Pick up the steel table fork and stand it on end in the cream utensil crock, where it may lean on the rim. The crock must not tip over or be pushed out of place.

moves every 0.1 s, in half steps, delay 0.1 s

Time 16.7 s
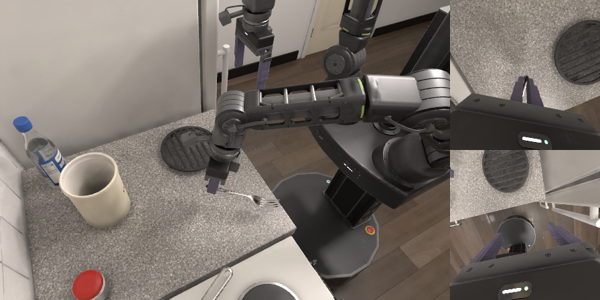C551 R522632423500600500454500589110e598558460 L496660350477597500519504598011e595581347

L452394494505496549500
L447394494505496549500
L443396494505496549500
L439398492506496552500
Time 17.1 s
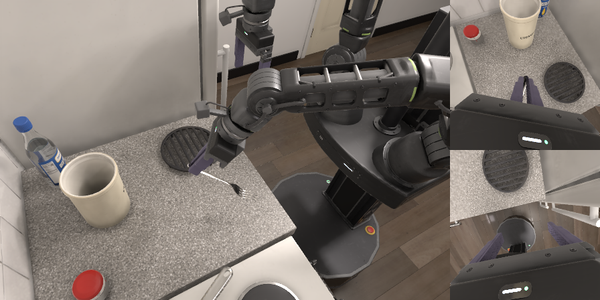C551 R522632423500600500454500589110e598558460 L484637349443582502513507599011e607573345

L435398492506498552500
L433400491506498552500
L431404490507498553500
L430406492506498555500
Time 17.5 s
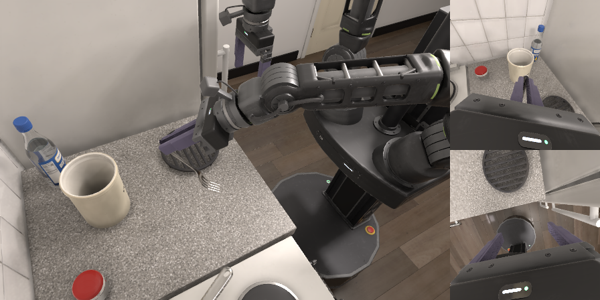C551 R522632423500600500454500589110e598558460 L468615347416553504509506599011e610571343

L431414490506498555500
L431422490508498555500
L431434490508500555500
L436446490506500555500
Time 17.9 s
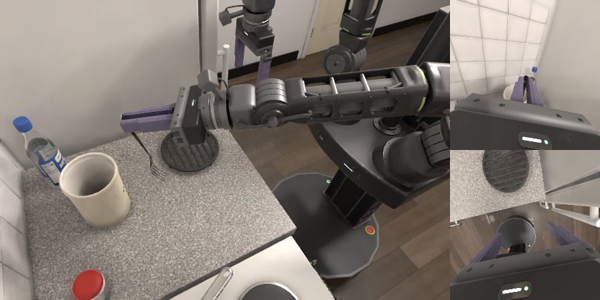C551 R522632423500600500454500589110e598558460 L452597345401515505506503600011e604576341

L442460491507500553500
L450474493506500550500
L462488495505500538500
L478498496505500527500
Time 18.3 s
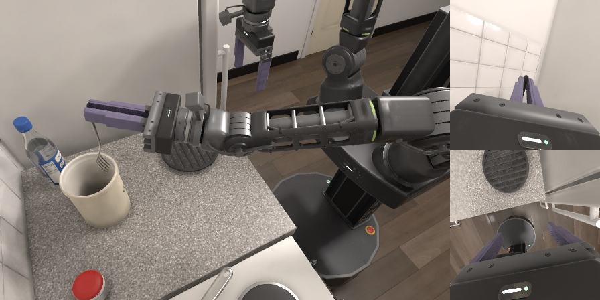C551 R522632423500600500454500589110e598558460 L441591343402480505505500600011e591590339

L492500498502500514500
hold
hold
hold
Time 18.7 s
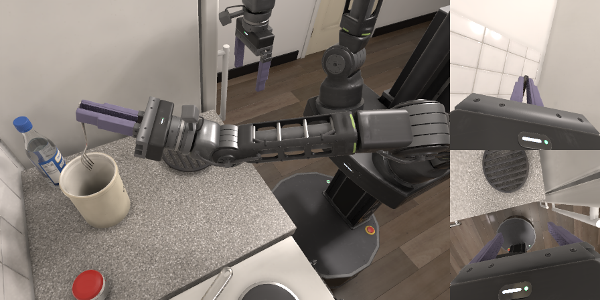C551 R522632423500600500454500589110e598558460 L440591343404474505505500600011e589593339

hold
hold
L502500501
hold
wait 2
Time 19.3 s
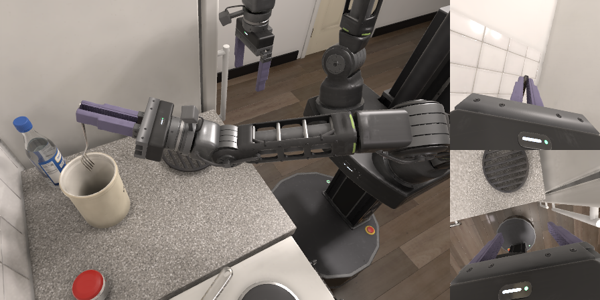C551 R522632423500600500454500589110e598558460 L439591343404474505505500600011e588593339

L502516501
L502534501
L503554499499500502500
L503566499
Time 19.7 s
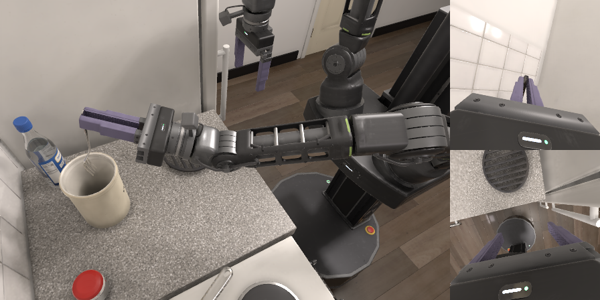C551 R522632423500600500454500589110e598558460 L439599343404473505505500600011e587596338

L504576500
L506580501
L506582501
L506580501
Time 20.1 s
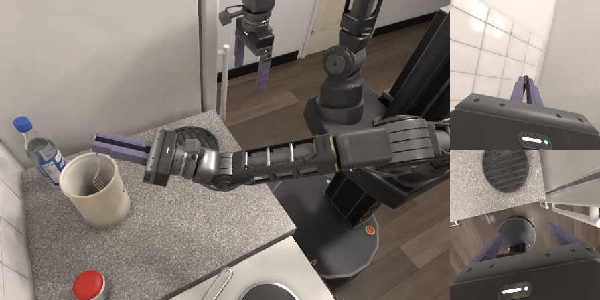C551 R522632423500600500454500589110e598558460 L440617343404473505505500600011e584603336

L506570501
L504558500
L503542499
L503530499
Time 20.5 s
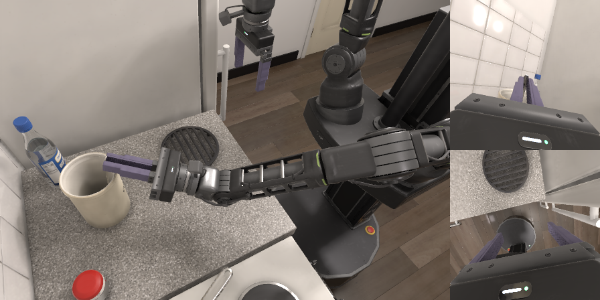C551 R522632423500600500454500589110e598558460 L440630343404473505505500600011e581609336

L504522502
L504516502
L503508499
hold
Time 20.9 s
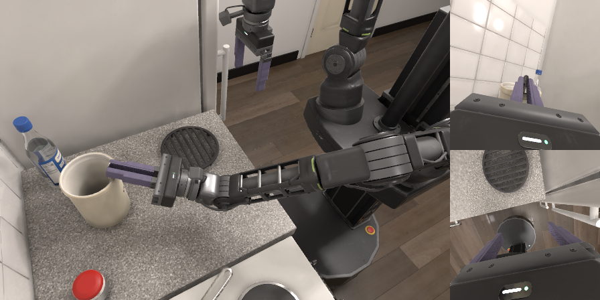C551 R522632423500600500454500589110e598558460 L440634343404473505505500600011e580612336

L502500501
hold
L502500501500500500520
hold
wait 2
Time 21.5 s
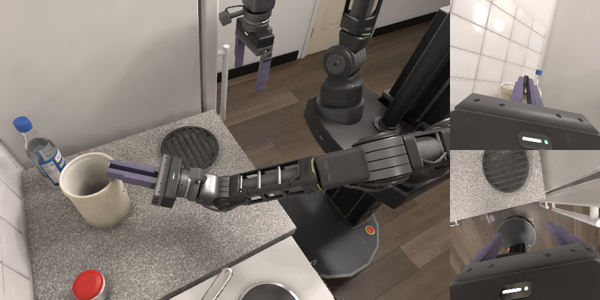C551 R522632423500600500454500589110e598558460 L440635343404473505505500600019e580612336

hold
hold
L504496500500500500505
L513492500
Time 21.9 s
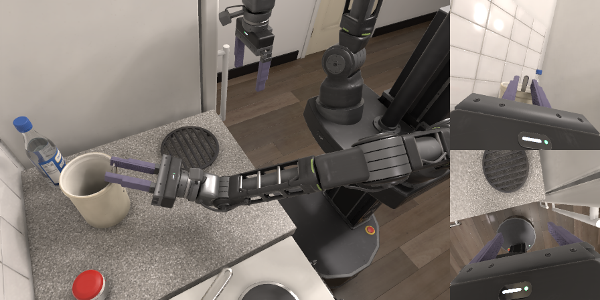C551 R522632423500600500454500589110e598558460 L440635343404473505505500600035e580612336

L530486499500500500519
L550476498
L564468496500500500531
L576464495
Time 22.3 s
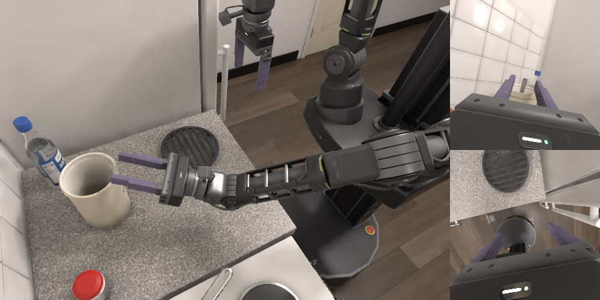C551 R522632423500600500454500589110e598558460 L448631343404473505505500600058e586602332

L580462497500502500528
L569466496
L553474497499500502500
L530486499
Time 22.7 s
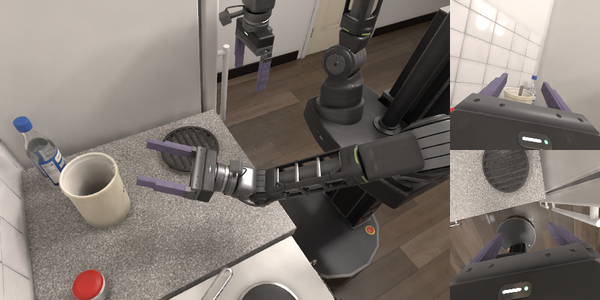C551 R522632423500600500454500589110e598558460 L464624342404474505505500600090e597590329

L511494501
hold
hold
hold
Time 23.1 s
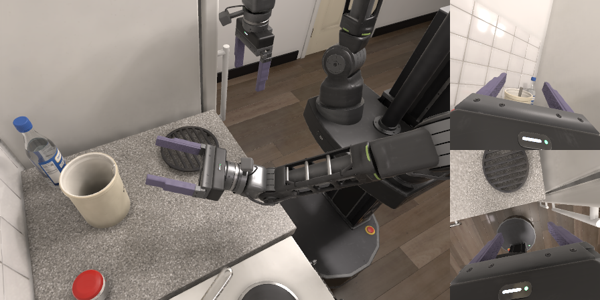C551 R522632423500600500454500589110e598558460 L466623342404473505505500600090e598589329

hold
hold
hold
hold
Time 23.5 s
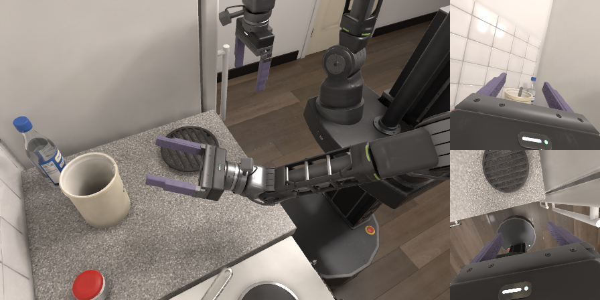C551 R522632423500600500454500589110e598558460 L466623342404473505505500600090e598590329

hold
hold
hold
hold
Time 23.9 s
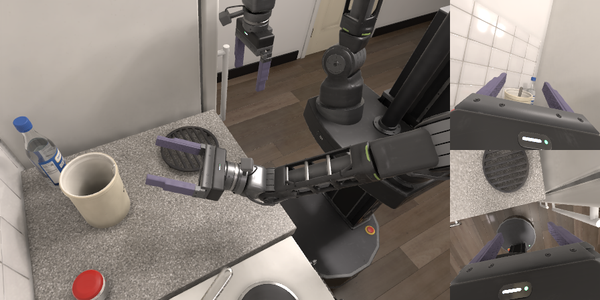C551 R522632423500600500454500589110e598558460 L466623342404473505505500600090e598590329

done
